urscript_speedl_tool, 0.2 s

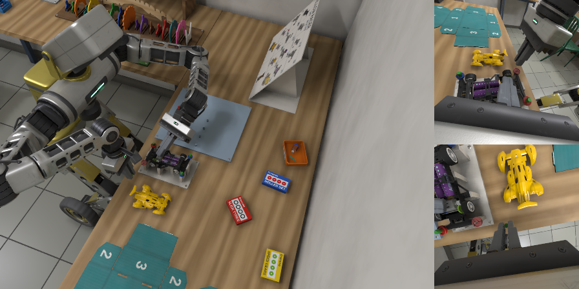R -228 988 574, 19 98 -6, -33 0 -94, 8. L -134 959 640, -53 51 -68, -79 2 62, 0. Base. Camera 1034, 4 82 58, 100 -5 0

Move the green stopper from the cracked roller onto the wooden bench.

speedl(in_tool([-0.023, 0.009, 0.088, 0.00, 0.00, 0.00]), a=5) # right
rq_move(255) # right
speedl(in_tool([0.000, 0.000, 0.000, 0.00, 0.00, 0.00]), a=5) # left
rq_move(255) # left
set_base([0.000, 0.000, 0.00])
